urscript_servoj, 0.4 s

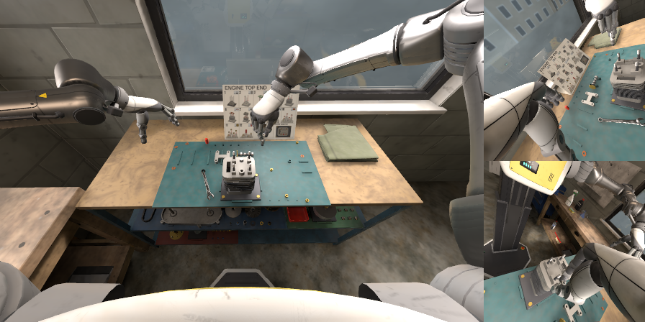R joints 106 48 -122 84 -16 61 70, 579 -78 280, 1 0 -100, -60 80 -1, 0, tips 17 39 134, 17 60 136, 7 48 68, -11 47 60. L joints 74 89 -76 129 77 -44 30, 580 287 297, 0 0 -100, -81 58 0, 104, tips 8 13 132, 25 -115 134, 7 -115 134, -11 -116 130. Torso joints 826. Base. Head 0 50. Camera 134 2 669, 64 0 -77, 0 -100 0
servoj([1.8562, 0.8337, -2.1324, 1.4727, -0.2784, 1.0732, 1.2259]) # right
rq_move(255) # right
set_thumb([0.017, 0.039, 0.134]) # right
set_index([0.017, 0.060, 0.136]) # right
set_middle([0.007, 0.048, 0.068]) # right
set_ring([-0.011, 0.047, 0.060]) # right
servoj([1.2922, 1.5495, -1.3251, 2.2595, 1.3442, -0.7701, 0.5217]) # left
rq_move(0) # left
set_thumb([0.008, 0.013, 0.132]) # left
set_index([0.025, -0.115, 0.134]) # left
set_middle([0.007, -0.115, 0.134]) # left
set_ring([-0.011, -0.116, 0.130]) # left
set_torso([0.826])
set_base([0.000, 0.000, 0.0000])
set_head([-0.0015, 0.8731])

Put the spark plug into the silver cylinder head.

servoj([1.8935, 0.6359, -2.0674, 1.5015, -0.3792, 1.2467, 0.9969]) # right
set_thumb([0.017, 0.048, 0.132]) # right
set_index([0.019, 0.052, 0.132]) # right
servoj([1.2932, 1.5487, -1.3247, 2.2594, 1.3446, -0.7708, 0.5224]) # left
set_base([0.000, 0.000, 0.0005])
